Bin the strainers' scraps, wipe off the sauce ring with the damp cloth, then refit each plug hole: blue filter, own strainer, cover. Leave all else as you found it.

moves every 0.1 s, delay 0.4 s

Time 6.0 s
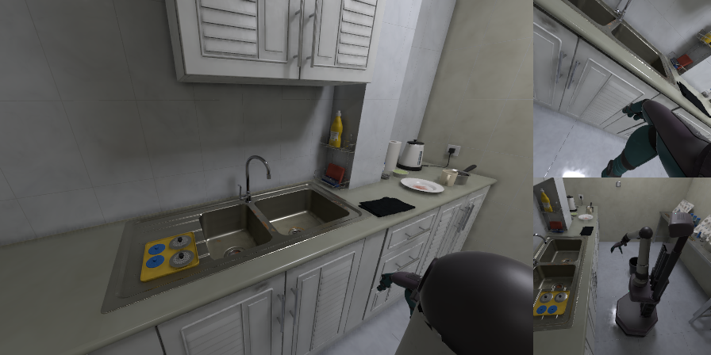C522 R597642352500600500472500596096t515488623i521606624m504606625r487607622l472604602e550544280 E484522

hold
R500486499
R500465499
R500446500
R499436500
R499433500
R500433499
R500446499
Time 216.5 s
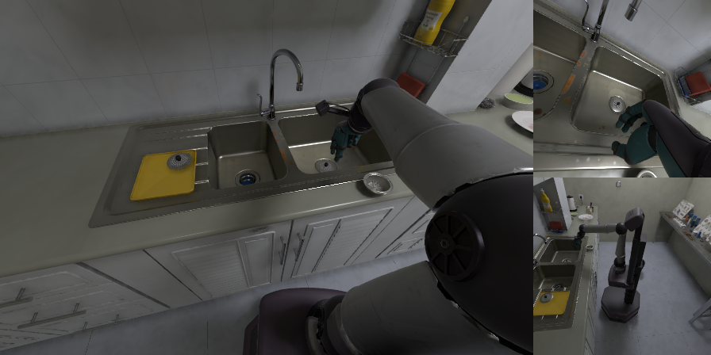C548 R556601366496599487519514597023t515528624i523566625m506565625r490540566l479539560e538529260 E502548

R536500489499506499500
R519500494
hold
hold
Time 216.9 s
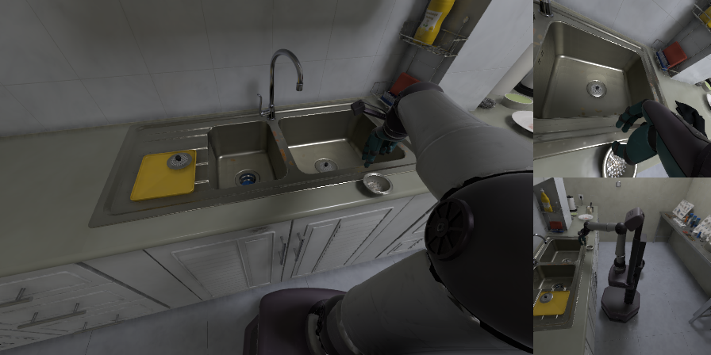C548 R580602359492599485542517589023t515528624i523566625m506565625r490540566l479539560e539529262 E502548

hold
R500499499
hold
hold
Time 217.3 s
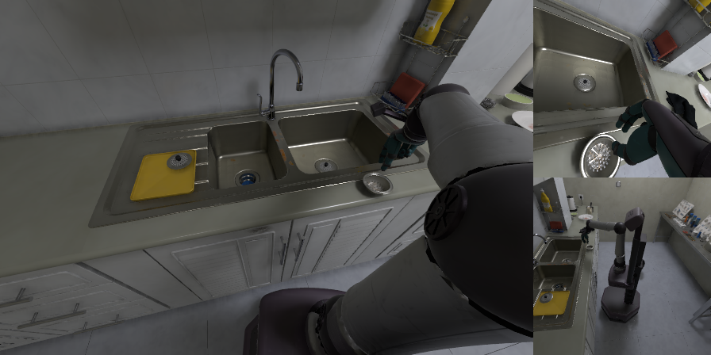C548 R587602357492598485545517588023t515528624i523566625m506565625r490540566l479539560e539529263 E502548

hold
hold
R499500500
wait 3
R499513500t500496500i500504500m500504500
R499525499
R499531499m500504500
R499528499
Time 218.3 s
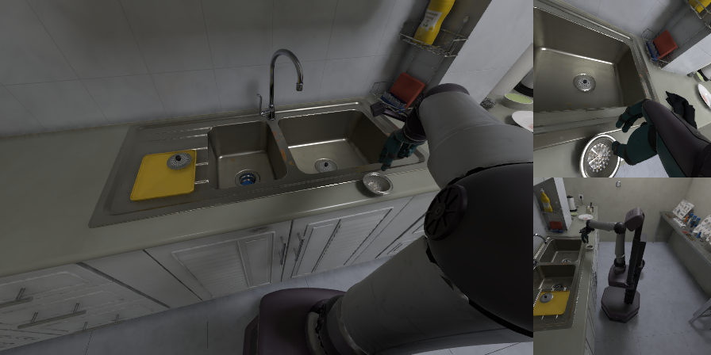C548 R587602357492598484545517588023t515528624i523566625m506565625r490540566l479539560e539529263 E502548

R500521499
R500515499
R500509499
hold
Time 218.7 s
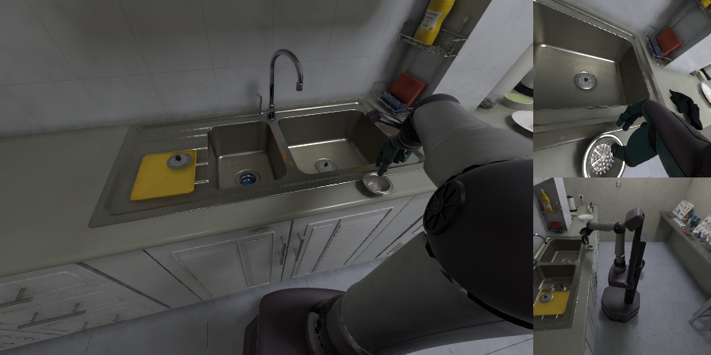C548 R586609357492598484545518588030t515524624i523570625m506570625r490540566l479539560e540529265 E502548

hold
hold
hold
Rt501509501i498496501m497495501
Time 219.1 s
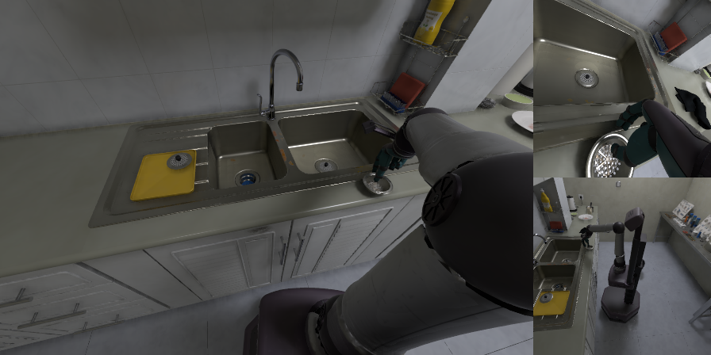C548 R586614357492598484545517588031t515524624i523570625m506570625r490540566l479539560e541529266 E502548

Ri499493499
Rt501510500i499492498m498494500
Rt501511499i499490498m500493499
Ri499493498m501493498
Rt501506499i499493499m501493498
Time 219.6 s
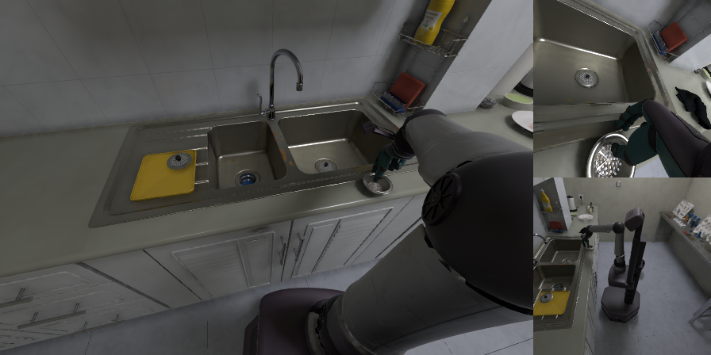C548 R586614357492598484545517588026t515528625i522568626m504568626r490540566l479539560e541529266 E502548

Ri499492498m500493498
Rt500502499m500493498
Rt500503499i500492497m500493498
Rt499506498i500491496m501494498
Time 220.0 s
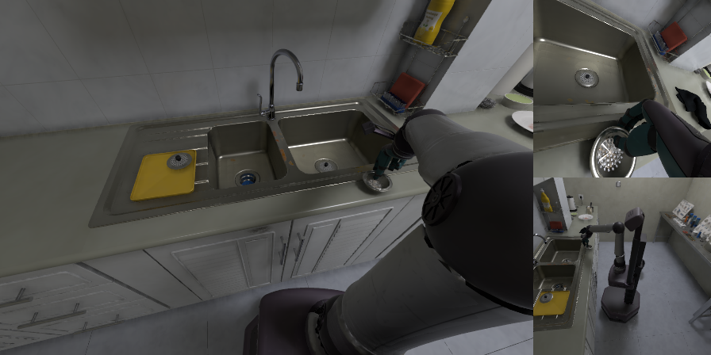C548 R586614357492598484545517588003t516540624i521557623m504559624r490540566l479539560e541529266 E502548

Rt499508497i500491495m501493497
Rt499511496i499491495m501493497
Rt500514495i499491495m500492496
hold
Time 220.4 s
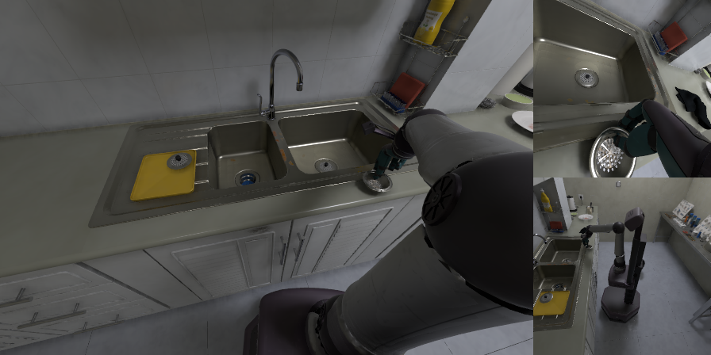C548 R586614357492598484545517588000t516538625i521552622m504553623r490540566l479539560e541529266 E502548

R500495499
R500488500499500501500
R498477501498499501500
R495466503495498503500
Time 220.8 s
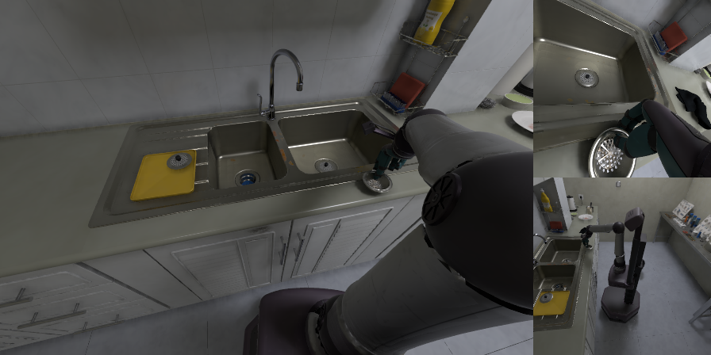C548 R586614357492598484545517588000t516538624i522550621m504550622r490540566l479539560e541529266 E502548

R483461507495496503500
R467463512497492502500
R451471516499487501500
R440481518500483500500
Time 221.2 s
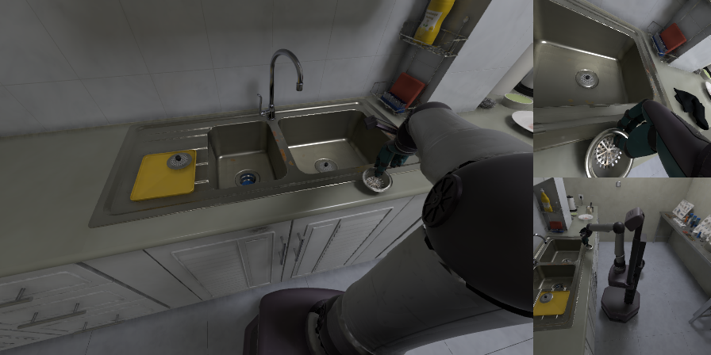C548 R585608357491598482544520588000t516538625i522549621m504550622r490540566l479539560e540529266 E502548

R435491519501481500500
R433496519501480500500
R432498518502481501500
R432499518502481501500
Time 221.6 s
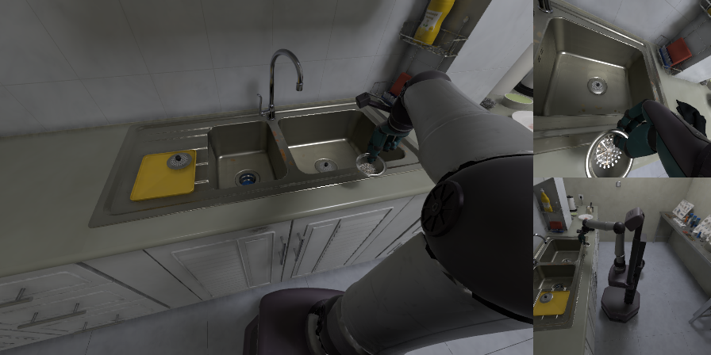C548 R572598362492597478532523592000t516538625i522549621m504550622r490540566l479539560e539529265 E502548

R432500518502482501500
R433500519501482500500
R433499519501483500500
R433499518501483501500
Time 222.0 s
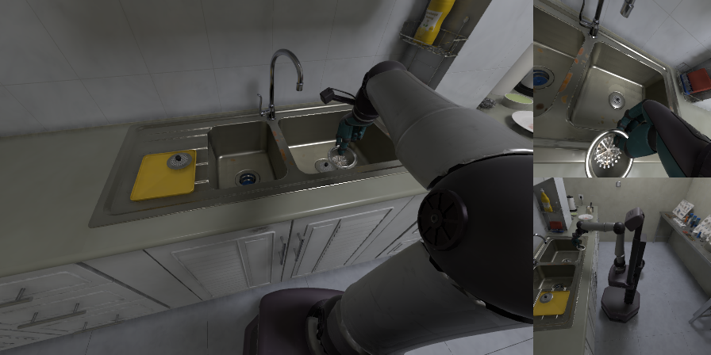C548 R550597368497598479511522597000t516538625i522549621m504550622r490540566l479539560e539529266 E502548

R432500518502484501500e501504525
R433501518502485501500
R434504519502486501500
R435508519502486501500
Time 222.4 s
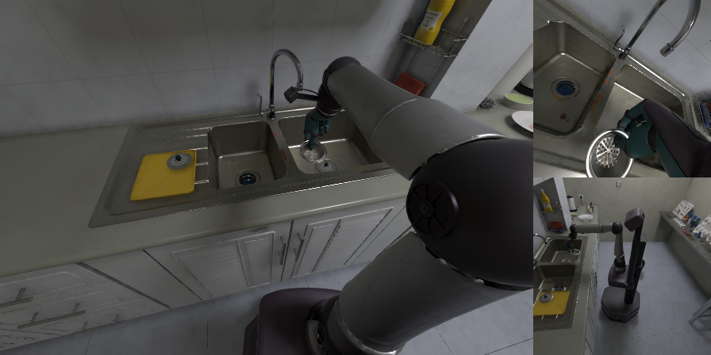C548 R527597375501598479492521597000t516538625i522549621m504550622r490540566l479539560e539530272 E502548

R437516520502487501500
R441525521502489501500
R448535522502491501500
R456545522502493501500
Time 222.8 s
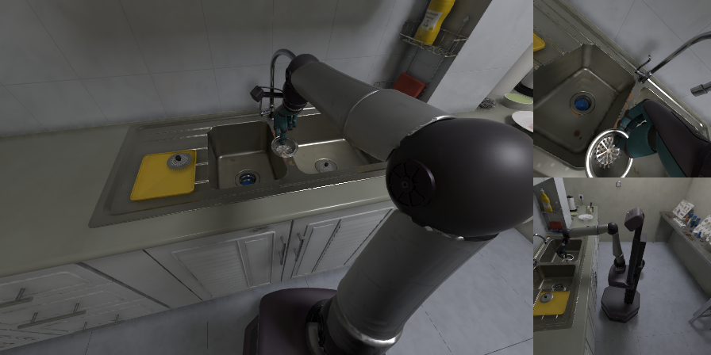C548 R508598381504598481477519595000t516538625i522549621m504550622r490540566l479539560e539531279 E502548

R465552521502497501500
R474558519502502501500
R483562518502504500500
R490565517502503500500
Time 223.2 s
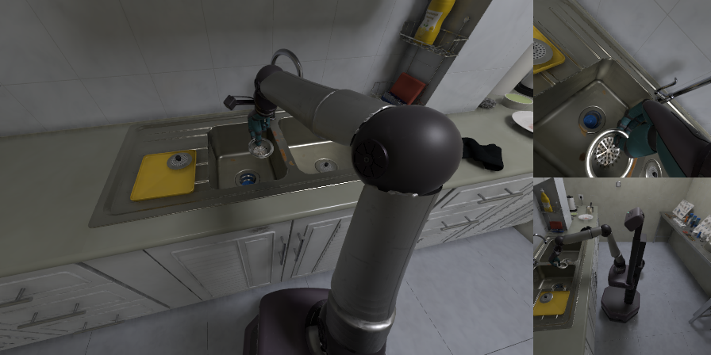C548 R490609391506599484464517592000t516538625i522549621m504550622r490540566l479539560e537537297 E502548

R495566516502500500500
R497563514502496500500
R498552511502494501500
R499534507
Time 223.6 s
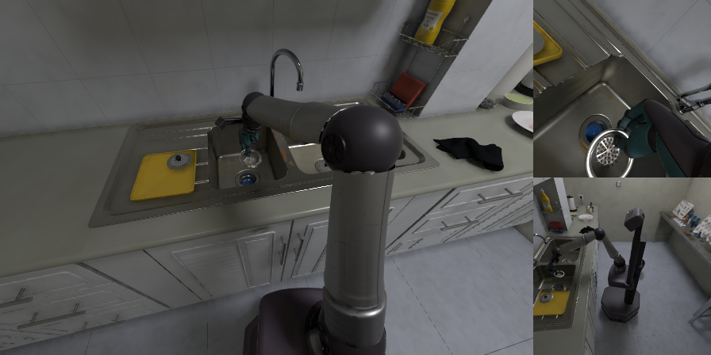C548 R482630398505599485465516592000t516538625i522549621m504550622r490540566l479539560e532544308 E502548

R500518503
hold
hold
hold
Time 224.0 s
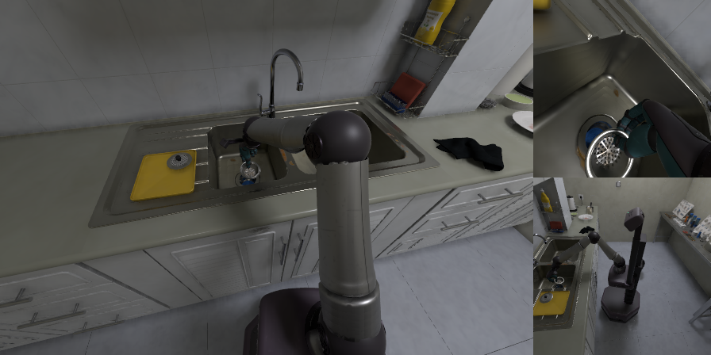C548 R481648402505599487461514591000t516538625i522549621m504550622r490540566l479539560e530551317 E502548

hold
hold
hold
hold
R501498499
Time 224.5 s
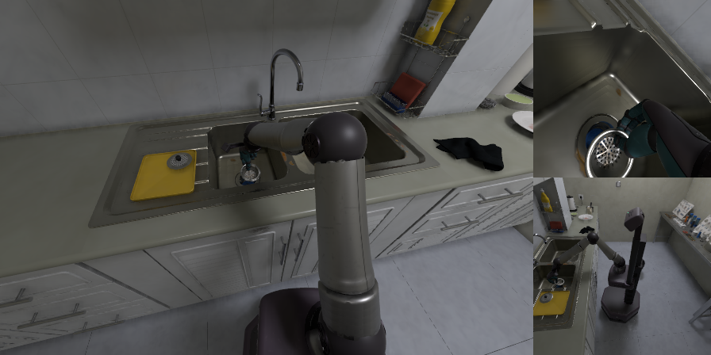C548 R481650402505599487460514591000t516538625i522549621m504550622r490540566l479539560e530551317 E502548

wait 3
R493511506
R485523511
R485531511
R490531506
R497525502
R499518500
R500510499
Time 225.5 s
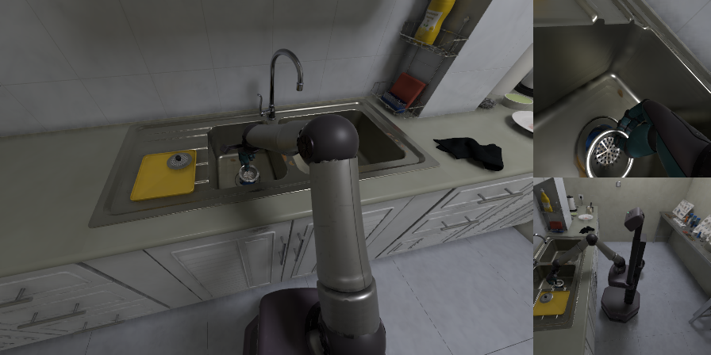C548 R477656405505599487460514591000t516538625i522549621m504550622r490540566l479539560e526556322 E502548

R500504499
hold
hold
hold
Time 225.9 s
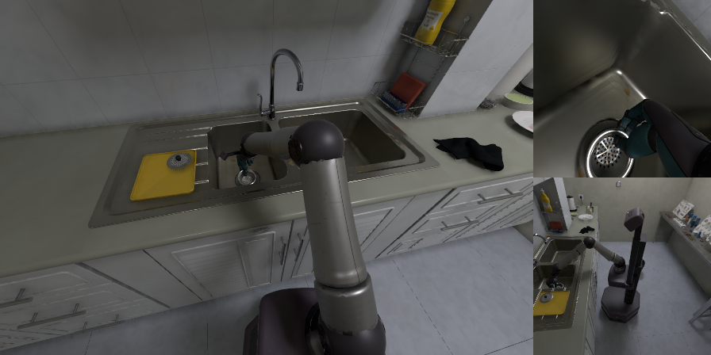C548 R476663406505599487460514591000t516538625i522549621m504550622r490540566l479539560e525559324 E502548

Rt498492500i501507502m499508503
Rt498492499i500505500m500505500
Rt499493499i499505500m501505500
Rt499489500i499505500m501505500
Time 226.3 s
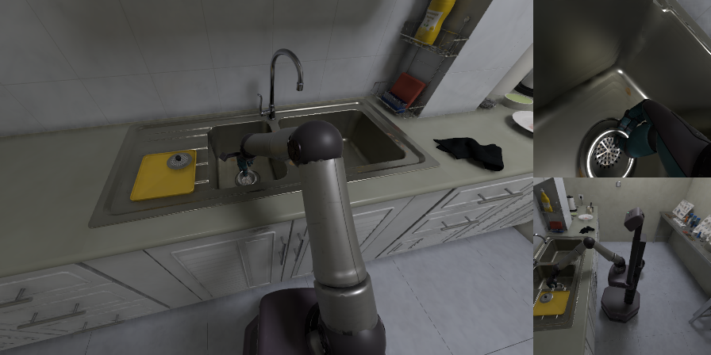C548 R476663406505599487460514591000t516538625i522549621m504550622r490540566l479539560e524559324 E502548

Rt499494500i500505500m500507501
Rt499497501i501506501m499507502
Ri501506501m499507502
Ri501507501m499508501
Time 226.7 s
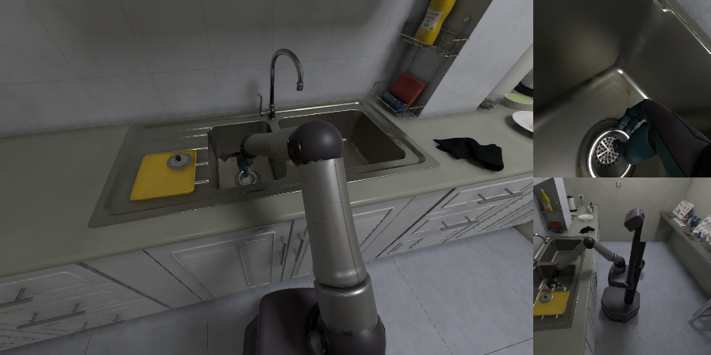C548 R476663406505599487460514591012t514529624i521556621m505556622r490540566l479539560e524559324 E502548

Ri501507501m499507501
Ri501507501m500507501
Ri500506502
Ri499503501
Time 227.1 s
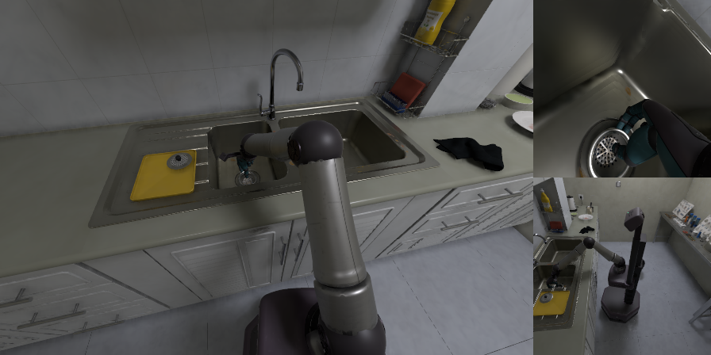C548 R476663406505599487460514591022t513526625i522562622m504564625r490540566l479539560e524559324 E502548

Ri499502501m501502499
Ri499501501m501503500
R501496499t502497500i502500501m503499500
R501490499
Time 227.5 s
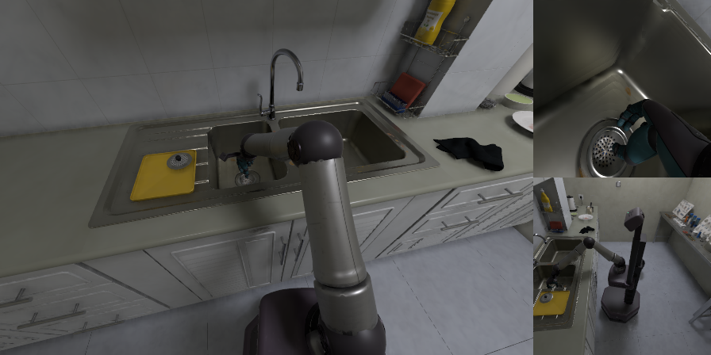C548 R476663406505599487460514591030t513526625i523571624m504571626r490540566l479539560e524559324 E502548

R501480499
R501469498500499500500m500499500
R502457493501500500500
R503447487501502500500
R505439481502505501500
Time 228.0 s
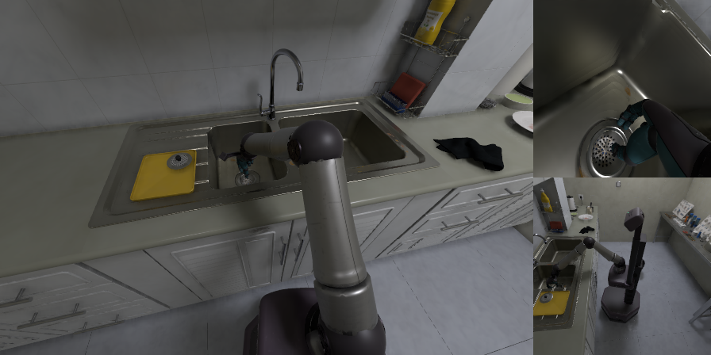C548 R476662406505599487460514591033t514524625i524572625m506572625r490540566l479539560e525559324 E502548

R505435479502508501500
R505434477502508501500
R502434477502506501500
R496436476502502501500
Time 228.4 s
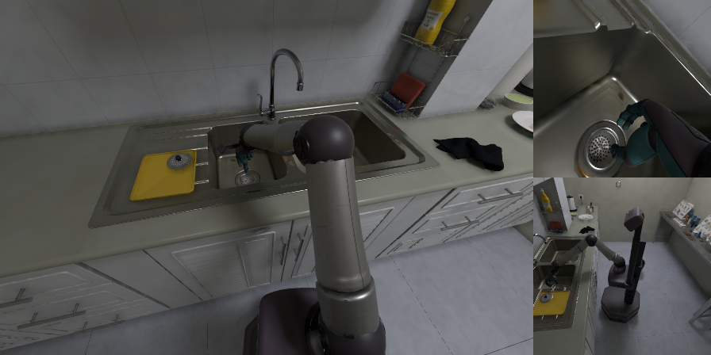C548 R477648403505599488461513591033t515523625i524571625m506571625r490540566l479539560e527550315 E502548

R486439475503497502500
R472446474503493502500
R460454475503488501500
R449464477503484501500
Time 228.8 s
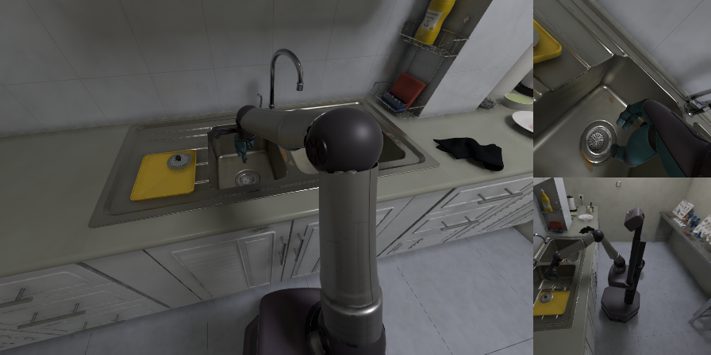C548 R478626396503600491469510594033t515523625i524571625m506571625r490540566l479539560e529540302 E502548

R442474479503480501500
R438483481503478502500
R435490483502476502500
R436495485502479502500
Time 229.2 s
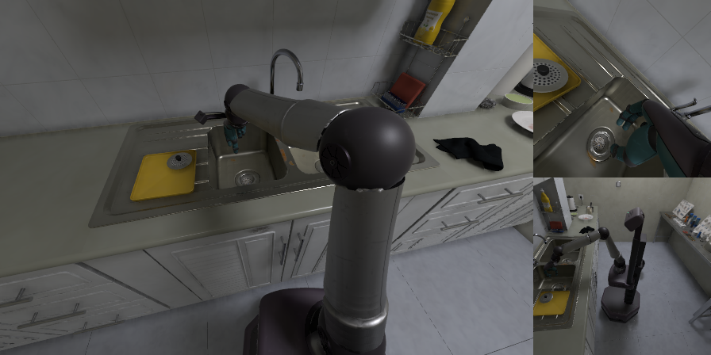C548 R468609389502600495460506592033t515523625i524571625m506571625r490540566l479539560e529537295 E502548

R438497486502484502500
R449498488502490502500
R465498491
R482499495
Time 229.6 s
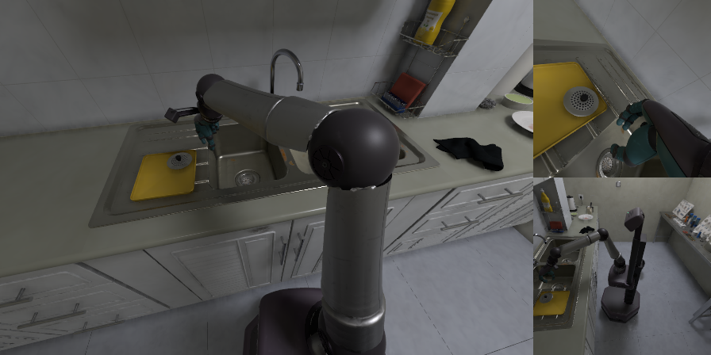C548 R450604384501600498441503581033t515523625i524571625m506571625r490540566l479539560e526539298 E502548

hold
hold
hold
hold
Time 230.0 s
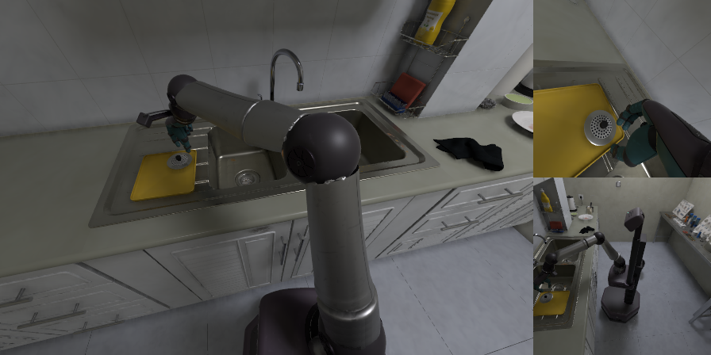C548 R432603380500600500430500571033t515523625i524571625m506571625r490540566l479539560e519543303 E502548

hold
R490510499
R480521499e486511511
R480528499e485513512
R487528499e490510509
R496522499
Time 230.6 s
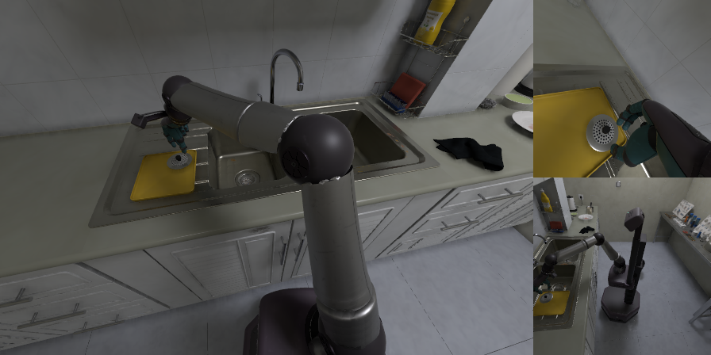C548 R430603379500600500430500571033t515523625i524571625m506571625r490540566l479539560e518544303 E502548

R499516499
R500509499
hold
hold
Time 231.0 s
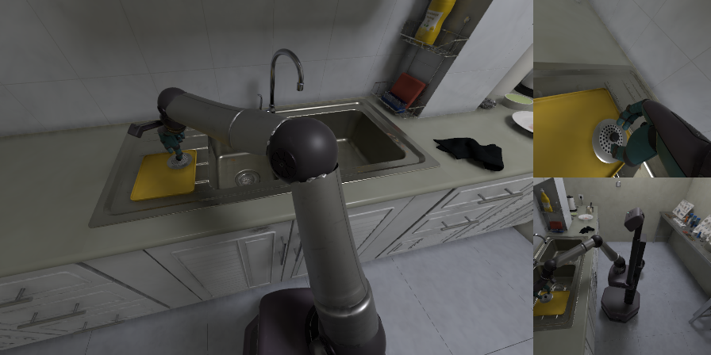C548 R424612379500600500430500571033t515523625i524571625m506571625r490540566l479539560e514547307 E502548

hold
hold
Rt500506500i500496500m500495500
hold
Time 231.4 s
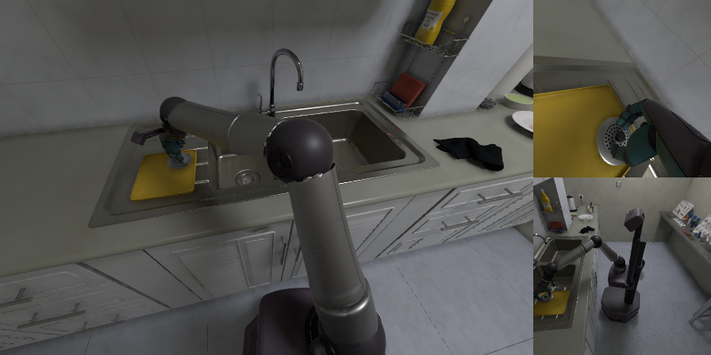C548 R424615379500600500430500571033t515523625i524571625m506571625r490540566l479539560e514548307 E502548

Rt500506500i500496500m500495500
Rt500505500i500496501m500495500
Rt500505500i500496501m500495500
Rt500505500i500495500m500495500
Rt500506500i500493500m500495500
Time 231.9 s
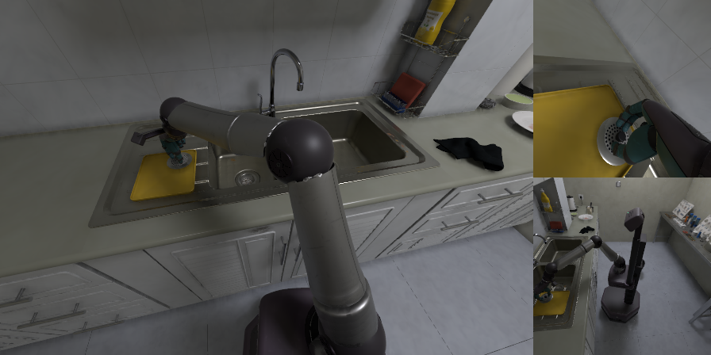C548 R424615379500600500430500571025t515528625i524568625m506567625r490540566l479539560e514548307 E502548

Rt500501500i500493500m500499500
Rt500500499i500494499
Ri499493499
Ri499493499
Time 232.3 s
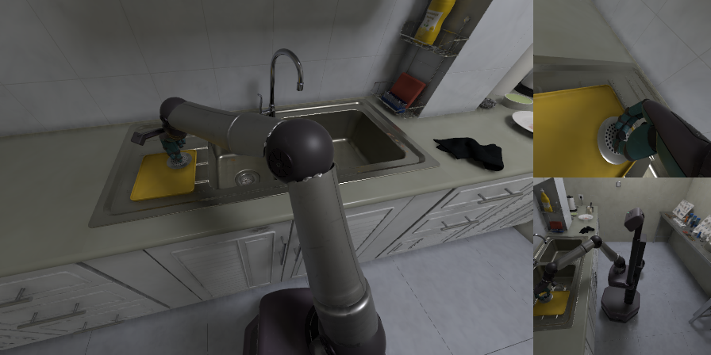C548 R424615379500600500430500571014t515533625i524562626m506561626r490540566l479539560e514548307 E502548

Rt500502499i499500500m500498499
Rt501507498i500500499m500496498r500500499l500500499
Rt501511497i499499498m500494497r500500497l500500498
Ri499496498m500495498l501500497
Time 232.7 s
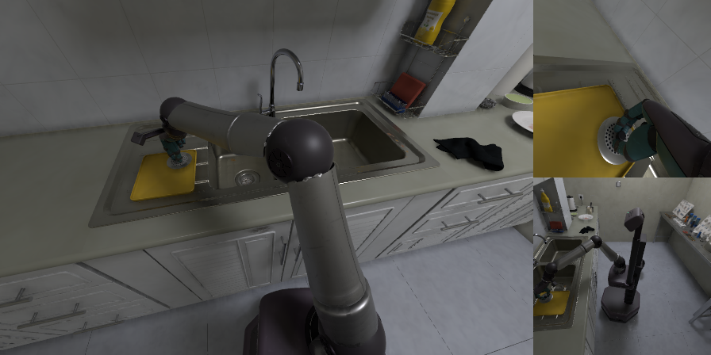C548 R424615379500600500430500571012t515531625i524555626m506561626r490540566l479539560e514548307 E502548

Rr500500497
Rt500508498i500497499r500500497l501501497
Ri500498500
Rm499494498r500500497l500500498
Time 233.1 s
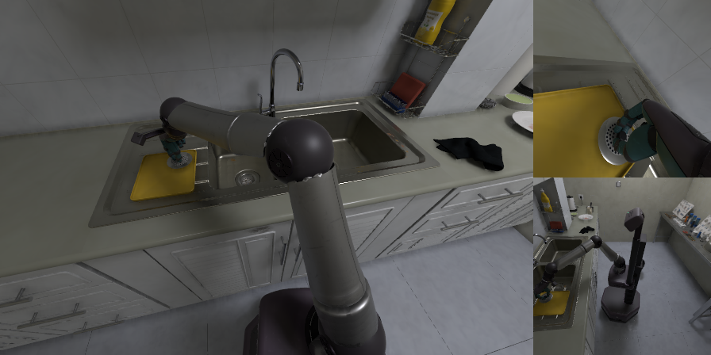C548 R424616379500600500430500571009t516534624i523554624m506561625r490540564l479539558e514548307 E502548

Rr500500497l500500498
R501496499
R501491499t499508498r499501498l500501498
R502484498
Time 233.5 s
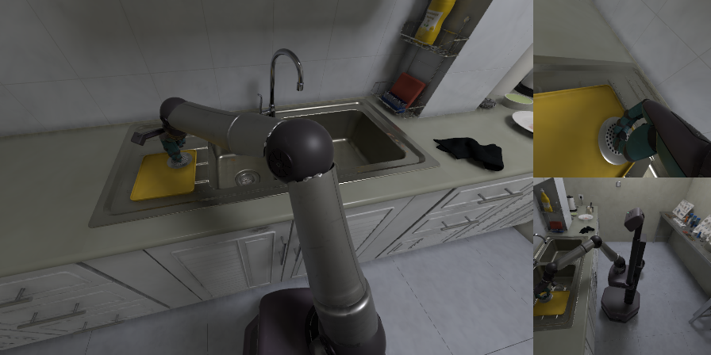C548 R424615379500600500430500571009t516534624i524554625m506561625r491540561l479540555e514548307 E502548

R502476498
R505470495r500501499l500501499
R510465490
R512468488
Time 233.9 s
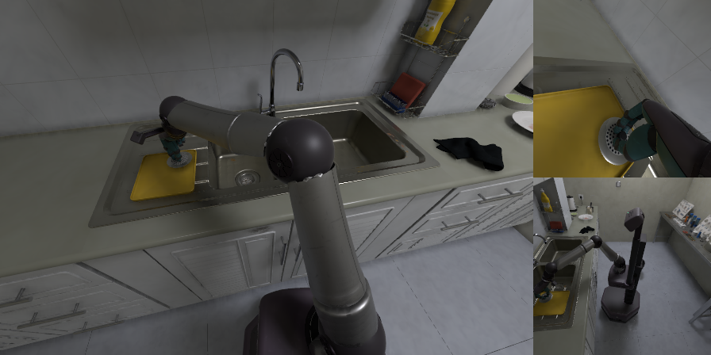C548 R424614379500600500430500571008t515534624i524553625m506561626r490540558l479540553e514548307 E502548

R510477490r500501499
R506488494
hold
hold
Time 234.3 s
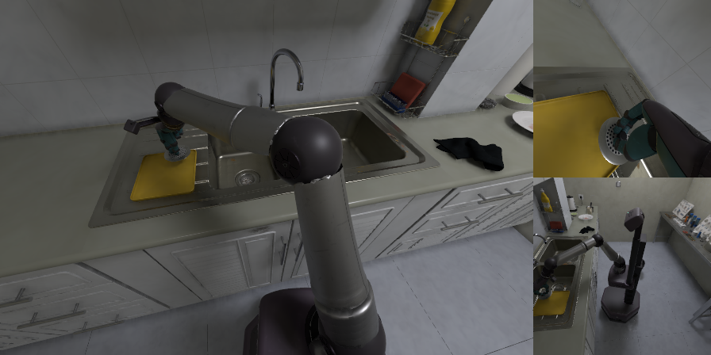C548 R426605378500600500430500571008t515534624i524553625m506561626r490541557l478541552e516546305 E502548

hold
hold
hold
R524500504500502500500
